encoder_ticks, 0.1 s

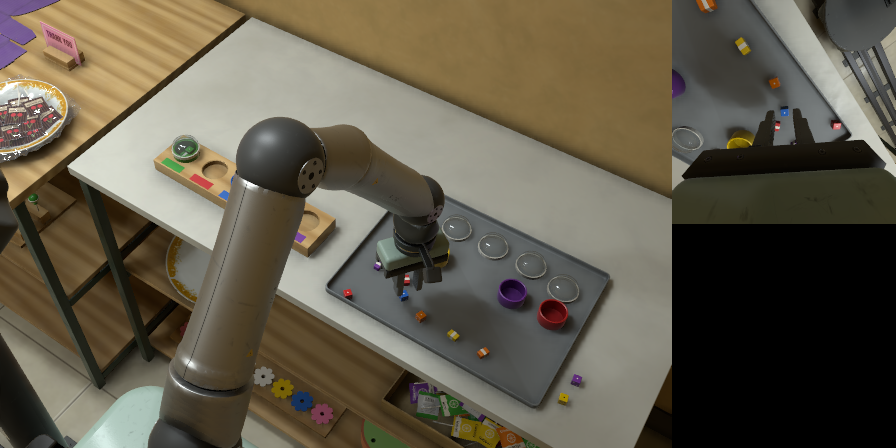R joints -8 33 -17 110 14 39 -70, 522 -47 57, 0 0 -100, -80 60 0, 25. Torso joints 489. Base. Camera -213 -367 1181, 54 34 -77, 55 -84 1
1959,2423,1858,3300,2209,2491,1247,25,489,0,0,2048

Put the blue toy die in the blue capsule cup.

1968,2439,1870,3303,2210,2472,1229,25,488,0,0,2048
